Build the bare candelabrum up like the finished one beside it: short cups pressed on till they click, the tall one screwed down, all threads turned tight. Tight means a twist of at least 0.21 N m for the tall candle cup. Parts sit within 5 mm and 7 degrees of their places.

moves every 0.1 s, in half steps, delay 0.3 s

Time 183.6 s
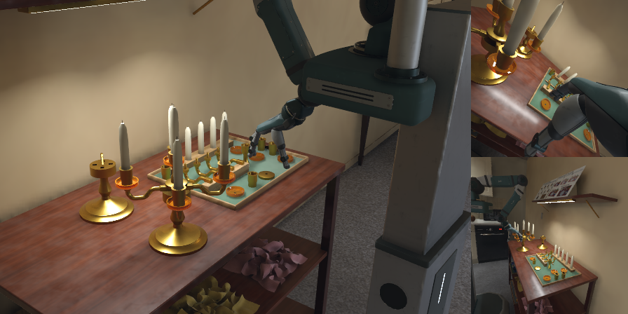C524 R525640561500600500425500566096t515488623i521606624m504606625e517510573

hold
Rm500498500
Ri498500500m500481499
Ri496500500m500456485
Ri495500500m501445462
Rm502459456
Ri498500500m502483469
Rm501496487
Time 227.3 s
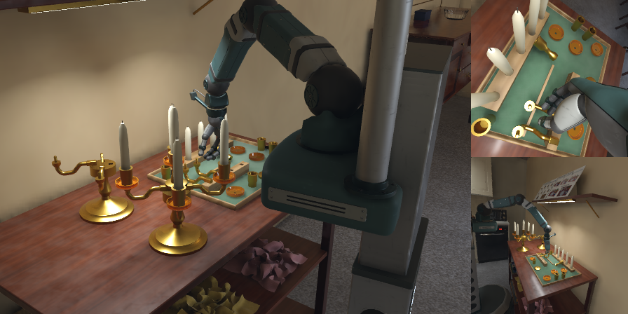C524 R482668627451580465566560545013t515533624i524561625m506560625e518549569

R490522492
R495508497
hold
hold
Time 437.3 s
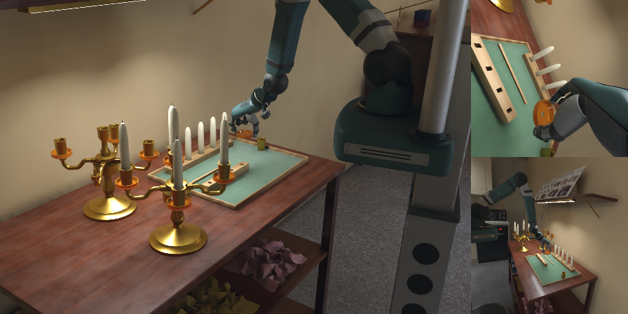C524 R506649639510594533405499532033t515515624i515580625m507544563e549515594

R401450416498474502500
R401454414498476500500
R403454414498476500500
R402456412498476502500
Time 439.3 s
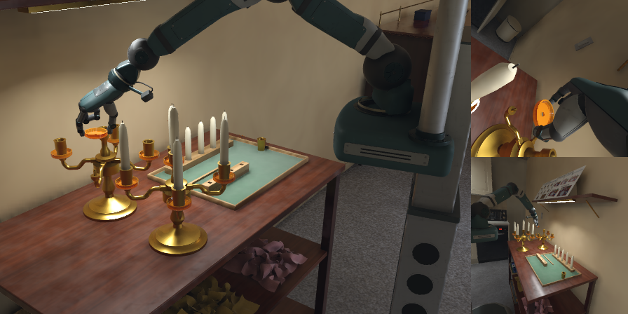C524 R412620548484595528409496459033t515515624i515580625m507545563e522529551

R502518500
hold
hold
hold
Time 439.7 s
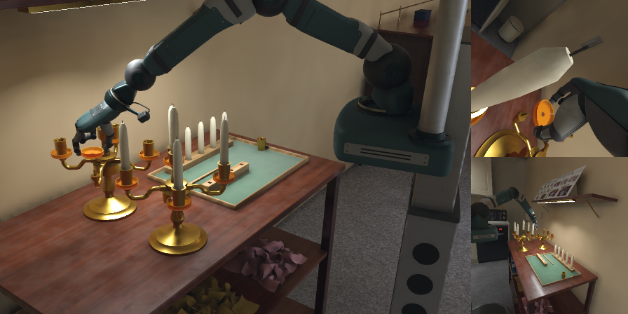C524 R411630547483595528409496459033t515515624i515580625m507545562e520533550

hold
hold
R500504500
R500508500
R500512498500500498500
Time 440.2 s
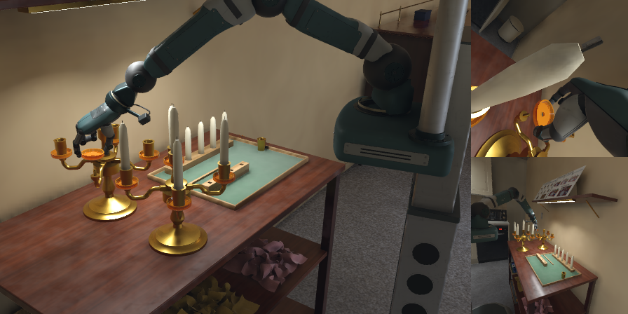C524 R411630547483595527409495459033t515515624i515580625m507545562e520533550

R500512498
R502510500
R502508500
R502510500
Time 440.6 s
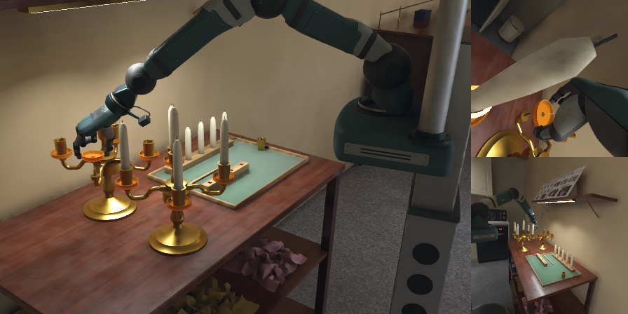C524 R411632546484595527409496459033t515515624i515580625m507545562e519535550

R500512498
R500512498500500498500
R502512498
R502510500
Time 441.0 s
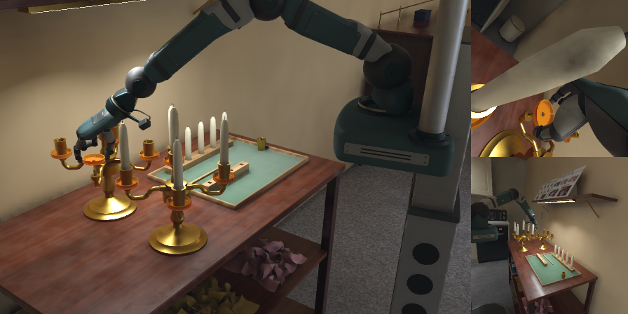C524 R411634546484595527409496459033t515515624i515580625m507545562e518536550

R500510500
R500510500
R500512500
R502512500
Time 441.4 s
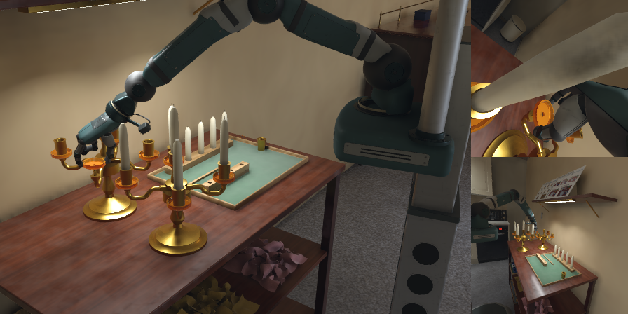C524 R412637546484595527409497459033t515515624i515580625m507545562e518537550

R502512500
R500512500
R500512500
R500510500
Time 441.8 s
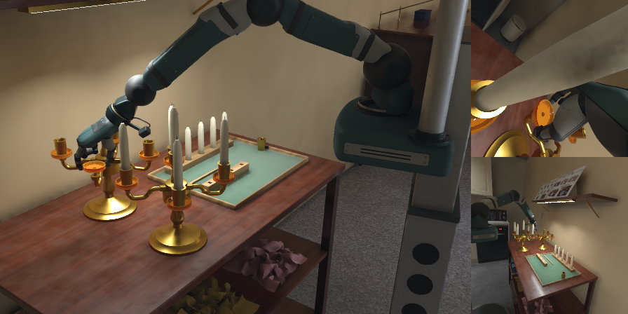C524 R412639546484595527409497459033t515515624i515580625m507545562e517539550

R500510500
R500508500
hold
hold
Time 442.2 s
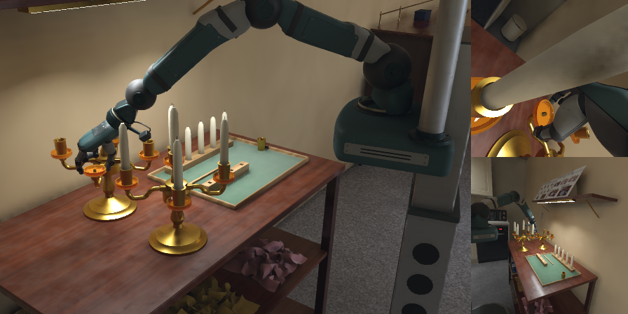C524 R412642546484595527409497459033t515515624i515580625m507545562e516540550

hold
Rt500507499i501493499
Rt501500500i500499500
Rt500498500i500502500
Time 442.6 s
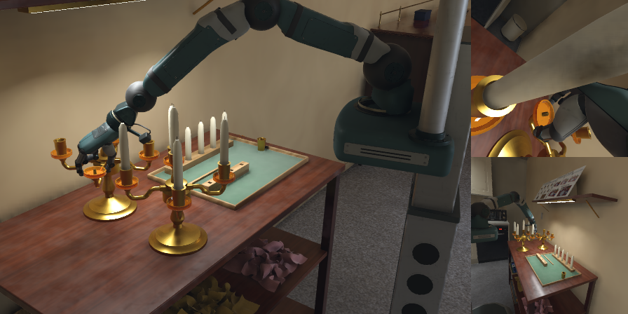C524 R412643546484595527409497459033t515515624i515580625m507545562e516541550

R500500502t500496500i500504500
Rt500494500i500505500m500499503
Rm500498507
Rt500497500i500502500m500499509
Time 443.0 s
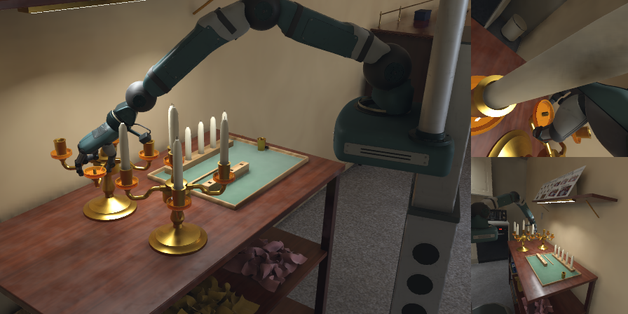C524 R412643546484595527409497459036t515512624i515582625m507545562e516541550

hold
Rm500500505
Rt500501500
hold
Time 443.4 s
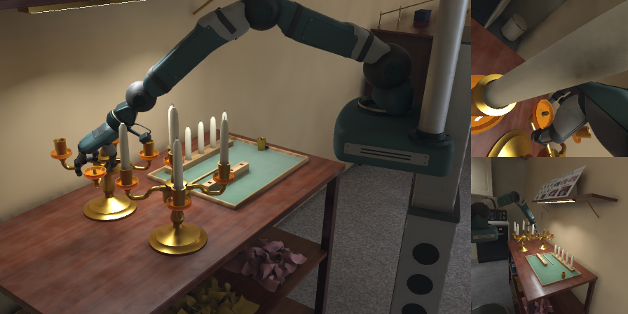C524 R412643546484595527409497459042t515507624i515586625m507543570e516541550

hold
R500482500
R500464500
R500454500
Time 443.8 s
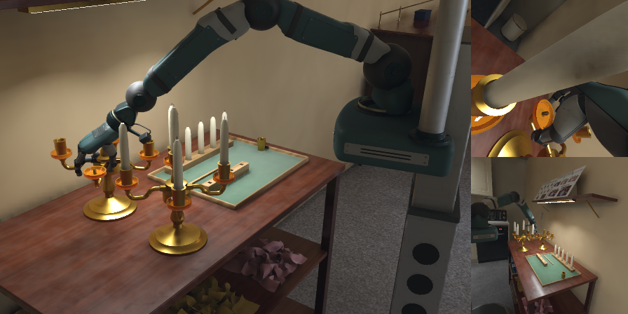C524 R412643546484595527409497459042t515508624i515586625m507543574e516541550

R500452500
R502448502
R506438509500502500500t500505500i500494500
R522426528500504500500t500501500i500498500
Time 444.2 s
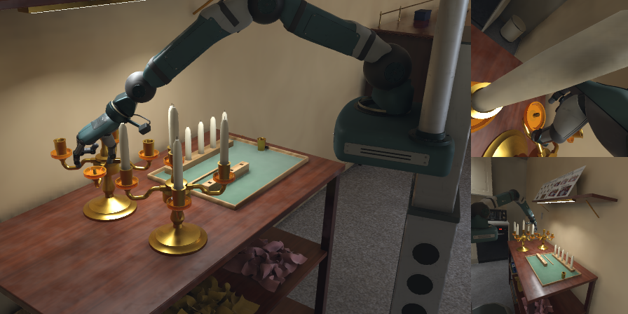C524 R412636546484595527409497459042t515508624i515586625m507543574e518537550

R539418549500508500500t500506500i500494500m500500499
R558430574500512500500t500504500i500495500m500501501
R572452591502514498500i500495500
R580476602502516498500t500503500i500495500
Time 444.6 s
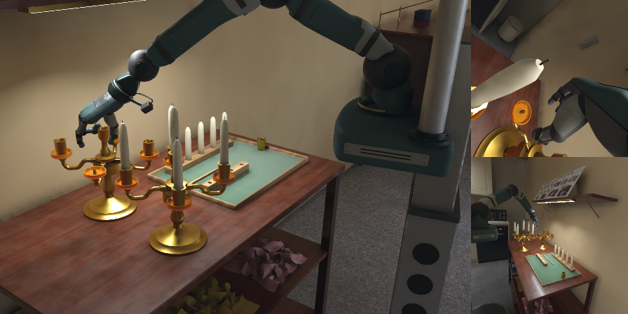C524 R416620551485595528408496462037t515511624i515583625m507543574e525524552

R583490606502518498500t500503500
R583502608502518500500t500504500
R582510610502518500500i501495500m500500499
R582516610502520498500i500499500
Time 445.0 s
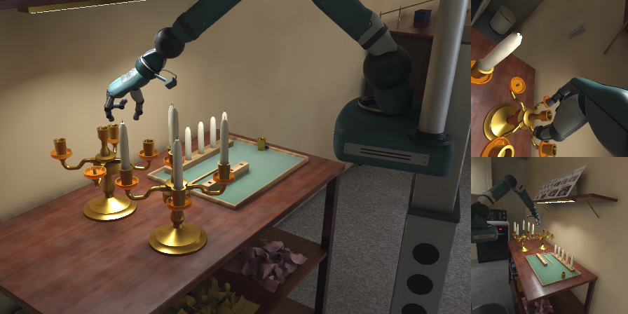C524 R430613568488595529404497471030t515515624i515577625m507544575e534514557

R581520608502522498500i500501500
R581526608502522498500
R581528608502522498500m500500501
R583532608502522498500
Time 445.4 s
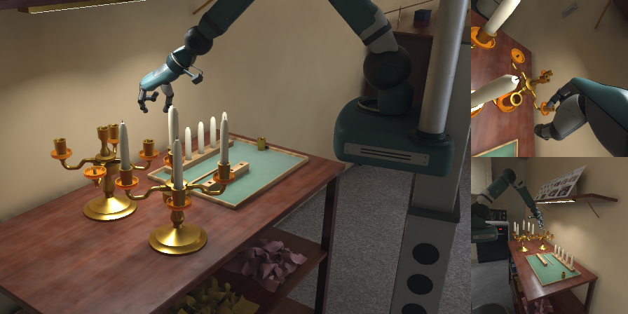C524 R450616593493595532401497487026t515518624i515574625m507544574e545506566

R583534608502524500500
R581536608502524500500
R581538606502524498500
R581540606502524498500
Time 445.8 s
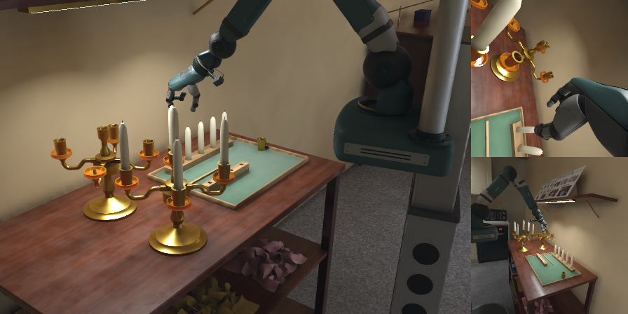C524 R468622614499594533400498504027t515518624i515575625m507544575e549505574

R581542606502526498500
R580544604502526498500
R580546602502524500500
R580548602502524500500
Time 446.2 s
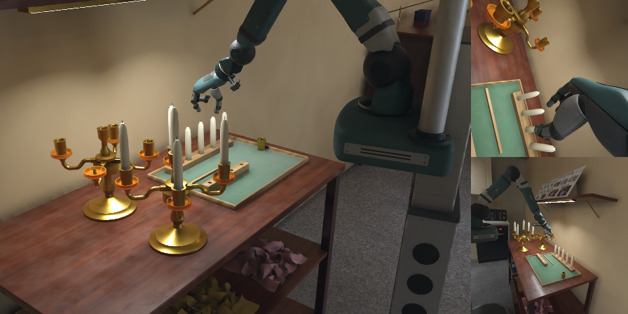C524 R485630635506594533402499522027t515518624i515575625m507544575e551508585

R578550602502524498500
R580554602502524498500
R578554600502522500500
R577558599502522500500
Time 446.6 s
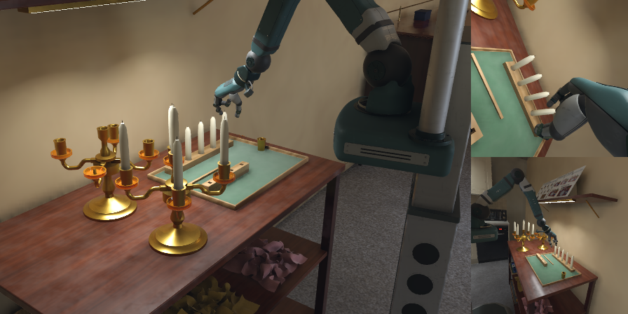C524 R499639653512594532407499537027t515518624i515575625m507544575e553512594

R577562595502520498500
R571566588502518498500
R563566579502516500500
R545558558502512500500
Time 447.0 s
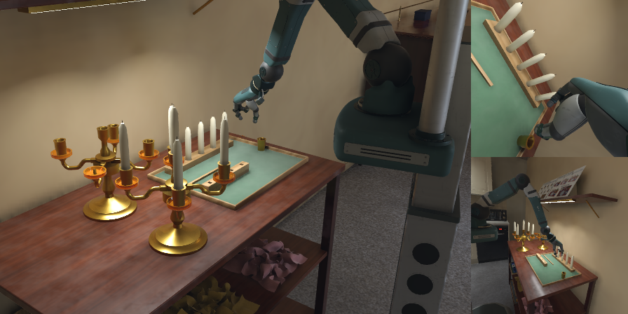C524 R518653676519594530416500554027t515518624i515575625m507544575e557525612

R528546535502506500500
R513526516
R505510503500502500500
hold
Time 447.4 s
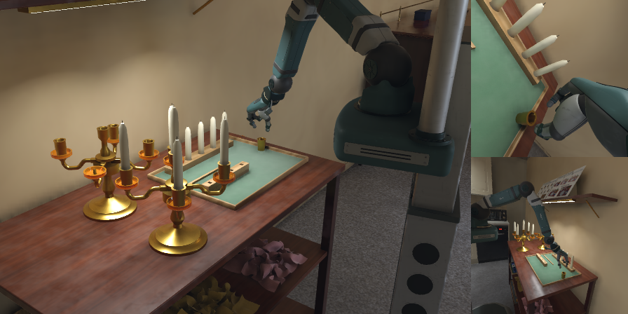C524 R528665688522593528421500561027t515518624i515575625m507544575e560537622

R500500500
R500502502
R498516502
R497532505502498500500
R497540505
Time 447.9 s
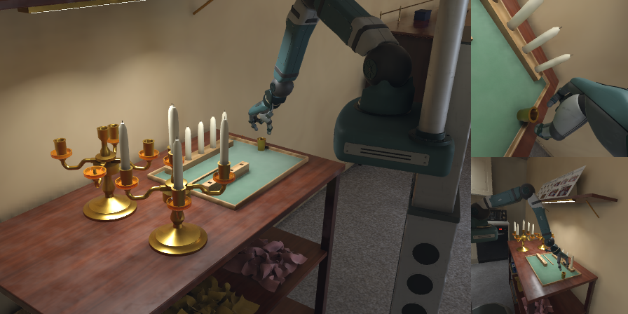C524 R529667689522593528421500562027t515518624i515575625m507544575e560538622

R496538503
R498532500
R500524500
R500514500
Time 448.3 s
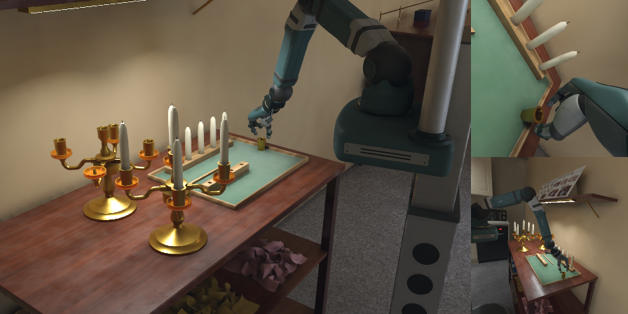C524 R528673690523593529421500561027t515518624i515575625m507544575e559545625

R500504500
hold
Rt500505500i500495500
hold
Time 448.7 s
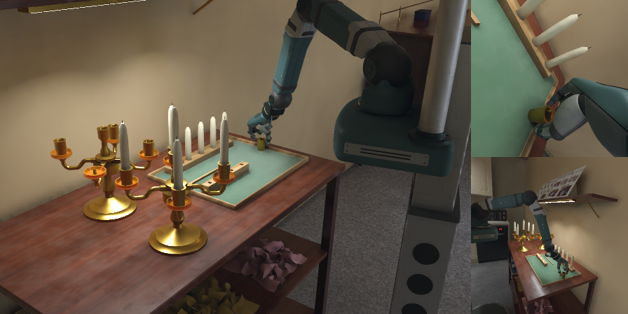C524 R528677690522593529421500561027t515518624i515575625m507544575e558548626

Rt500505500i500495500
Rt500504500i500495500
Rt500504500i500495500
Rt500501500i500495500
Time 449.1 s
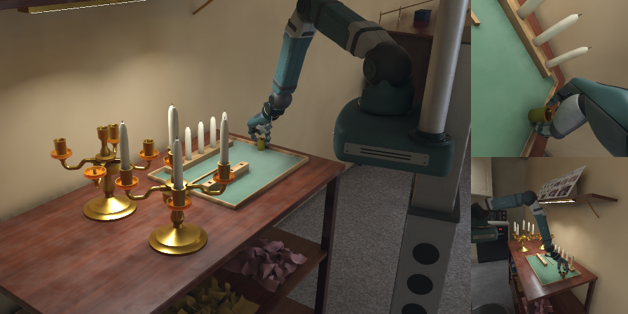C524 R528677690522593529421500561020t515523624i515571625m507544575e558548626

Rt500502499i500497499
Rt501507498i501493498m500500498
Rt501513497i502489497m500500497
Rt501514497i502488497m500500497
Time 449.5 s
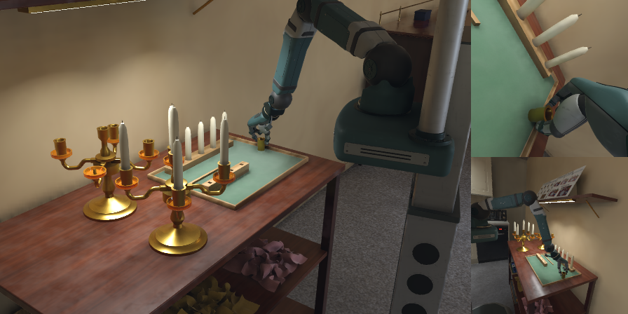C524 R528677690522593529421500561017t515524625i515568626m507544575e558548626

Rm500500497
Ri501488497m500500497
Rm500500497
Rt501510498i501490498m500500497
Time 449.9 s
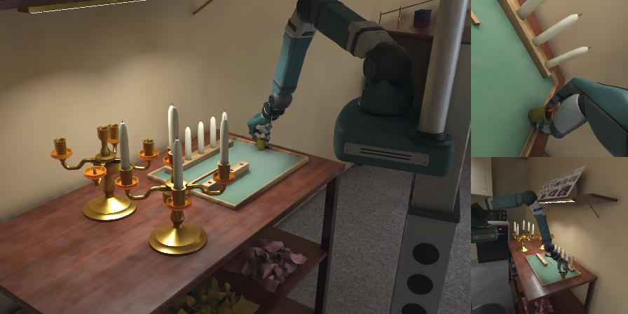C524 R528677690522593529421500561015t515526624i516567625m507544571e558548626

Rt500506499i501494499m500500497
R500496500t500505499i501495499m500500497
R500480498m500500497
R494460493
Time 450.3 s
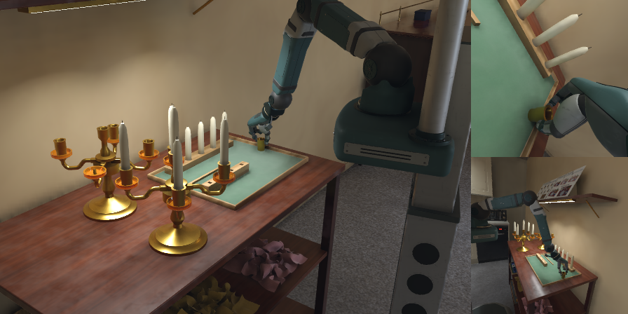C524 R528677690522593529421500561015t515525624i515567625m507544567e558548626

R481440475500494500500
R464428454500490500500t500506499
R448422435500486500500t501508498i501493498
R439420423500482500500t501509498i501491498m500501499
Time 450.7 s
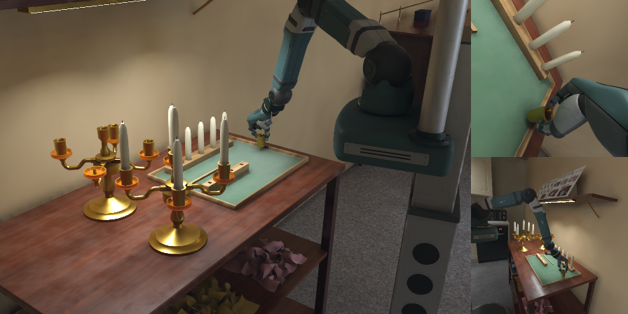C524 R526670688522593530420500560016t515525624i516567625m507544564e558541623

R434424416500480500500t501510498i501490498
R431430410498478500500t501511498i501489497
R426434407498478500500t501513497i502487496m500500499
R423436405498476500500
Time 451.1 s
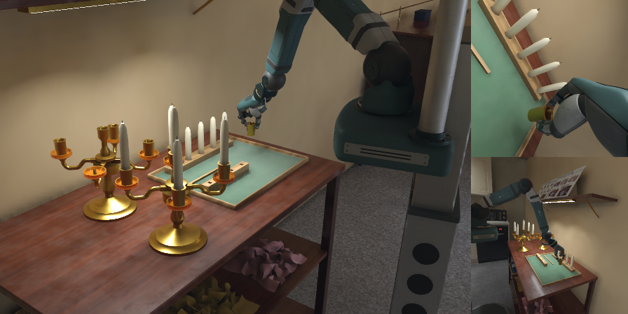C524 R514654673518593533413499549016t515525624i516567625m507545564e555525611

R423440405498476500500
R423444403498476500500i501489497
R421448402500474500500
R420450400500474500500
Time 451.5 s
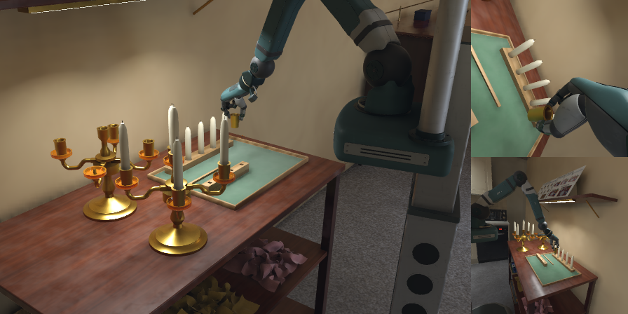C524 R499640654512593535406500534015t515525624i516566625m507545563e552514596

R420452398498474500500
R420456398498474500500
R418460396498474500500
R417464394498474500500
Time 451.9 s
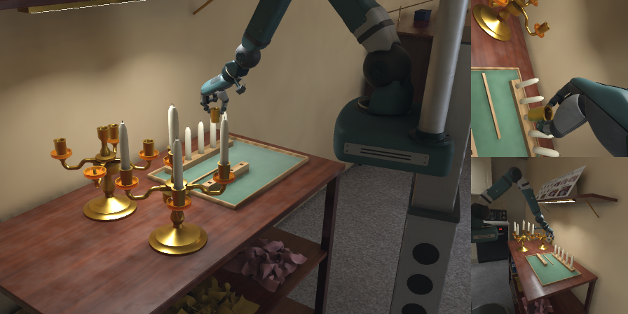C524 R484631636506593536402500518015t515525624i515566625m507545563e551509587

R415466395500474500500
R417468394500474500500
R417472394498476500500
R417476392498478500500
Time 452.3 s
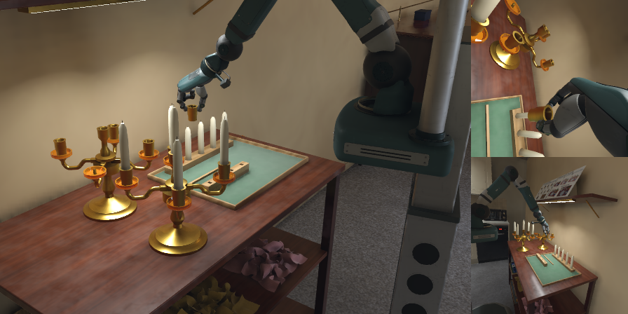C524 R467622615500593537400500499015t515525624i515566625m507545563e549506576

R417480392498478502500
R417484392500478502500
R417488392500478500500
R417492392500480500500
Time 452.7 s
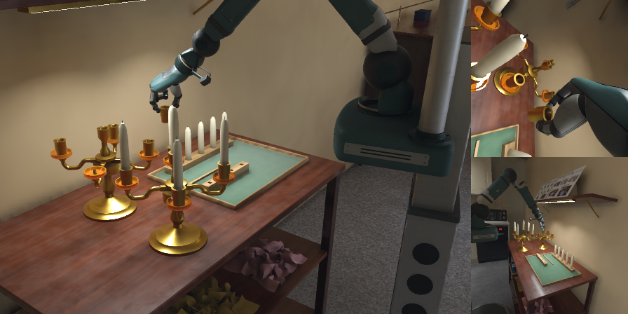C524 R447616591493593535402500480015t515525624i515566625m507545563e543508566

R417498392498480502500
R419506392498482502500
R419516394498482502500
R425526401500484500500
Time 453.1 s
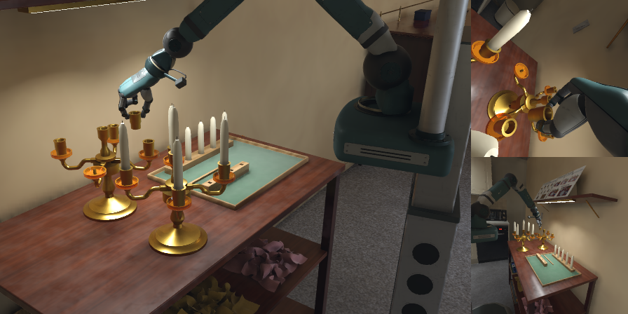C524 R431615572488593534406500467015t515525624i515566625m507545563e536512561

R441538420500488500500
R458546443500492502500
R478548470
R494544489
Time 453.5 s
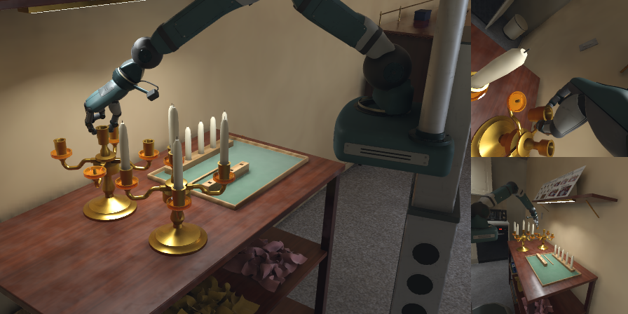C524 R413620550484593532411501455015t515525624i515566625m507545563e523527551

R500526498
R502508500500500500500
hold
hold
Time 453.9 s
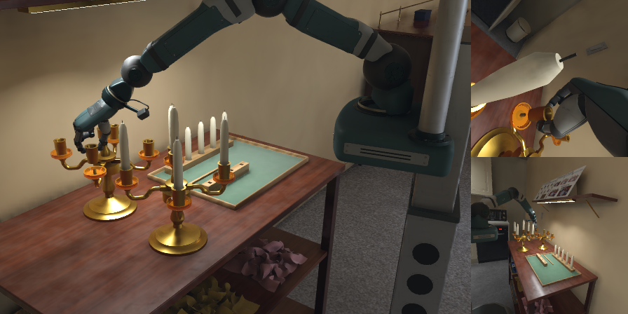C524 R410629546483593532412500453015t515525624i515566625m507545563e519534550

hold
hold
R500498502
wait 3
R500502500
R500506500
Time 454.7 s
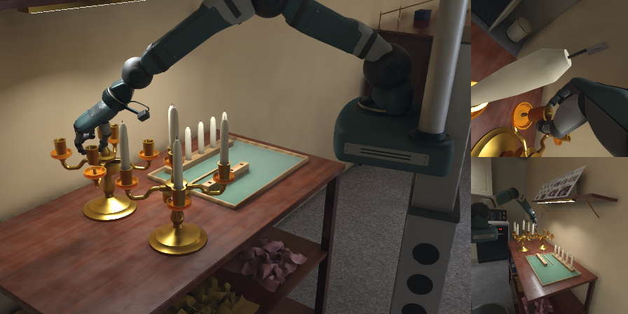C524 R411629546483593532412500453015t515525624i515566625m507545563e519534550

R500510500498502500500
R502510500
R502510500498502498500
R502510500
R500510500
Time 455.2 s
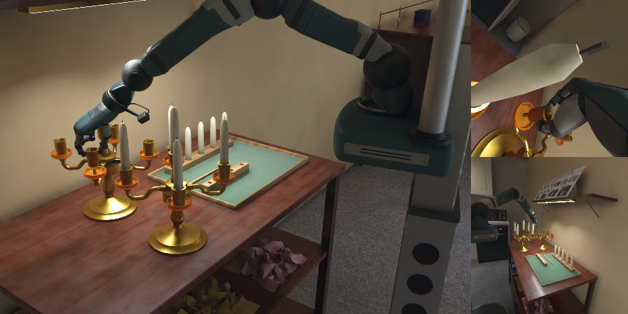C524 R411630546483594531411499454015t515525624i515566625m507545563e519535550

R500510500
R502512500
R502512500
R500512500
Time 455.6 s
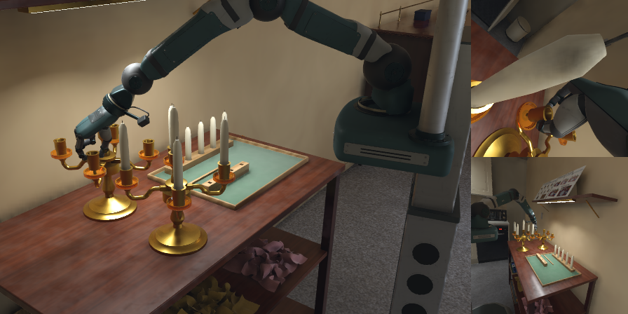C524 R411633546484594531411500454015t515525624i515566625m507545563e518536550

R500510500
R500508500
hold
hold
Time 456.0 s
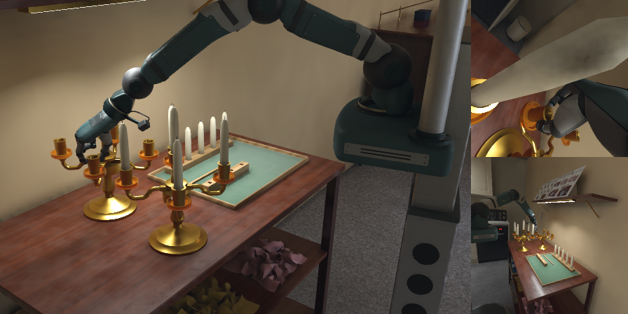C524 R411636546484594531411500454015t515525624i515566625m507545563e517537550

R500502502t500506499i501494499
Rt500499500i500499500
Rt500498500i500502500
Rt500496500i500504500
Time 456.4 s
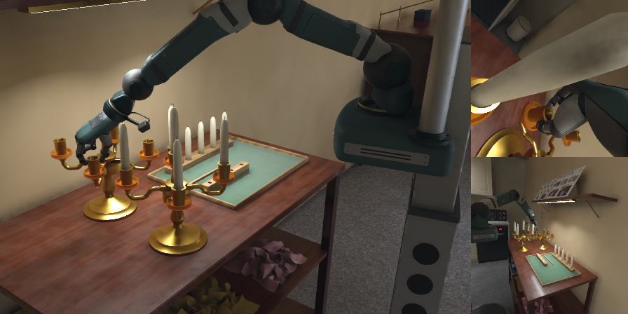C524 R411636546484594531411500454015t515525624i515567625m507545563e517538550

Rt500496500i500504500
Ri500503500m500500501
Ri500502500m500499505
Ri500502500m500499506
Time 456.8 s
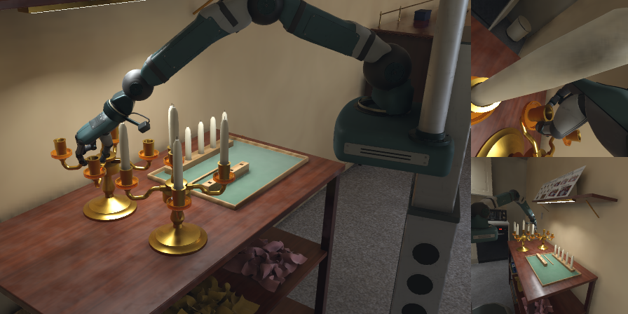C524 R411636546484594531411500454021t515522624i515570625m507545563e517538550

Rm500500506
Rm499500506
Rm499499505
hold
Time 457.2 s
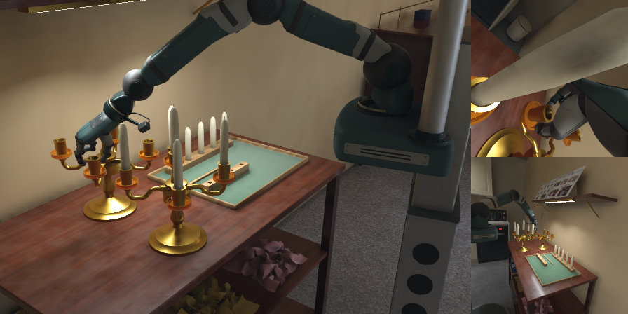C524 R411636546484594531411500454023t515520624i515573625m507544568e517538550

Rm500500502
R500496500
R500488500
R500478500
R500468500
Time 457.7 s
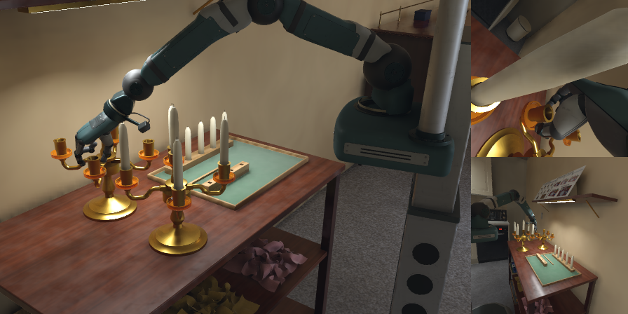C524 R411636546484594531411500454023t515520624i515574625m506543574e517537550

R500462500498502498500t500505500i500495500
R500460502496504499500
R498460502493510497500i500495500
R498466502486516493500t500504500i500495500
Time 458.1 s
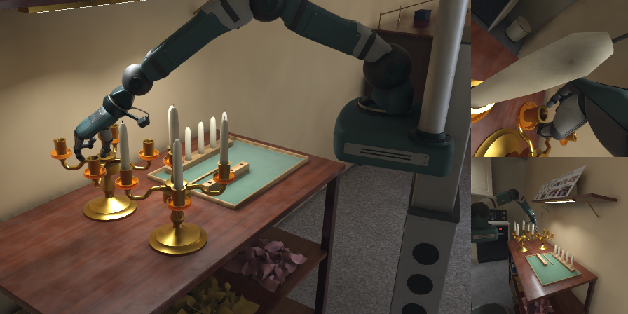C524 R411631546484594531411500454023t515520624i515573625m506543574e519534550

R498474502482524491500t500504500i500495500
R498484502480528490500t500504500i500495500
R498492502478530490500t500504500i500495500
R497500505478532490500t500504500i500495500
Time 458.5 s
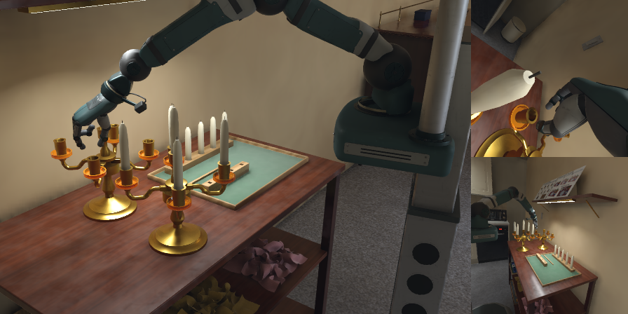C524 R411624546489596526408500461016t515525624i515568625m506543574e520532550

R497508505478532490500t500504500i500495500
R498514502480532490500t499504500i500495500
R498518502482530491500t499504500
R498520502484526493500t500504500
